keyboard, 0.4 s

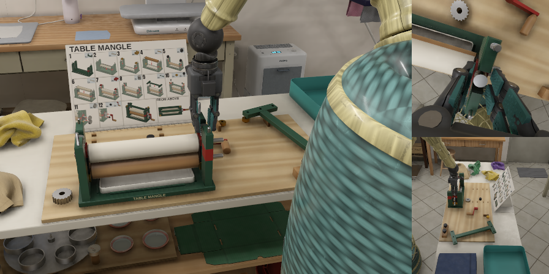R 5 512 998, 0 100 0, 97 0 23, 29. Base. Camera 706, 1 49 87, 100 -2 0

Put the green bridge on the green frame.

> d2 r18 w1
